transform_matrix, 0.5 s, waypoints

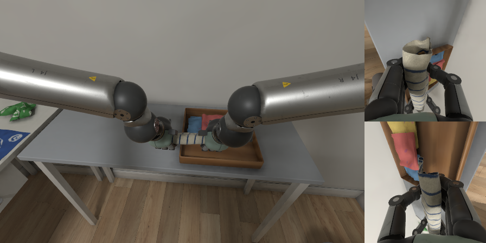R 578 -50 108, 64 14 -76, -77 0 -64, 0, tips 0 -8 143, 23 11 146, 0 10 146, -23 12 146. L 575 92 107, 64 -14 -76, 76 -1 64, 1, tips 0 7 142, 23 -10 146, 0 -12 146, -23 -13 147. Base. Camera 139 7 553, 75 7 -66, 9 -100 0
right matrix: 0.091 -0.766 0.637 0.578 -0.990 -0.002 0.138 -0.050 -0.104 -0.643 -0.759 0.108; gripper: 0.000; thumb: 0.000 -0.008 0.143; index: 0.023 0.011 0.146; middle: 0.000 0.010 0.146; ring: -0.023 0.012 0.146
left matrix: 0.095 0.765 0.637 0.575 0.990 -0.007 -0.138 0.092 -0.101 0.644 -0.758 0.107; gripper: 0.001; thumb: 0.000 0.007 0.142; index: 0.023 -0.010 0.146; middle: 0.000 -0.012 0.146; ring: -0.023 -0.013 0.147
base: 0.000 0.000 0.000

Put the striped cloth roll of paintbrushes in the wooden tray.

right matrix: 0.090 -0.766 0.637 0.578 -0.991 -0.003 0.137 -0.051 -0.103 -0.643 -0.759 0.108; thumb: 0.000 -0.005 0.142; middle: 0.000 0.007 0.145
left matrix: 0.094 0.765 0.637 0.575 0.990 -0.007 -0.138 0.090 -0.101 0.644 -0.758 0.108; gripper: 0.000; thumb: 0.000 0.003 0.141; index: 0.023 -0.011 0.145; middle: 0.000 -0.009 0.145; ring: -0.023 -0.011 0.146
base: 0.008 -0.104 -0.001
